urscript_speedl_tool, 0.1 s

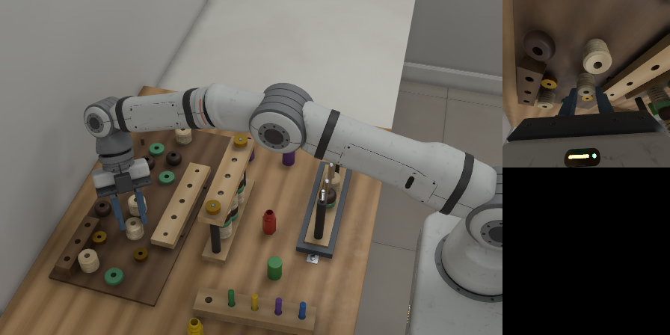R -254 1031 834, 16 87 -46, 94 0 33, 35. Base. Camera 1082, -1 72 69, 100 1 0

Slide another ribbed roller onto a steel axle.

speedl(in_tool([0.000, 0.000, 0.000, 0.00, 0.00, 0.00]), a=5)
rq_move(255)
set_base([0.000, 0.000, 0.00])
